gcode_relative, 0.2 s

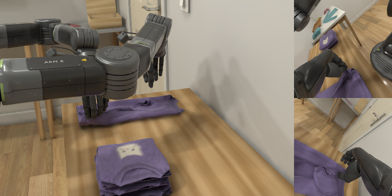R 603 74 90, 0 0 -100, 25 97 0, 36, tips 15 21 124, 21 72 125, 4 72 125, -12 73 122, -28 74 109. L 372 -10 54, 0 3 -100, 17 99 3, 0, tips 13 -48 122, 22 -49 125, 4 -51 128, -12 -47 122, -27 -49 110. Base. Camera 147 -993 489, 36 86 -37, 91 -40 -5

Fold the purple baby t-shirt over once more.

T1 G91 G1 X0.0 Y0.0 Z0.0 A0.0 B0.0 C0.0 S36.0
T2 G91 G1 X-0.4 Y3.7 Z-0.6 A-3.0 B0.2 C0.0 S0.1
